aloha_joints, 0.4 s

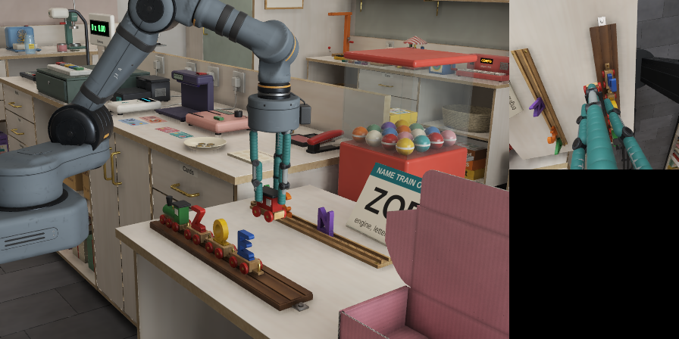R joints -26 68 28 87 -21 77 -9, 492 -194 164, 1 1 -100, -83 -56 -1, 39. Torso joints 730. Base. Camera -259 -1178 572, 56 78 -28, 81 -58 1
[-0.447, 1.192, 0.482, 1.520, -0.365, 1.345, -0.149, 0.31, 0.730, 0.000, 0.000, 0.000]

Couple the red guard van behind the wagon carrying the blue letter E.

[-0.329, 1.295, 0.551, 1.519, -0.337, 1.264, -0.296, 0.23, 0.731, 0.000, 0.000, 0.000]
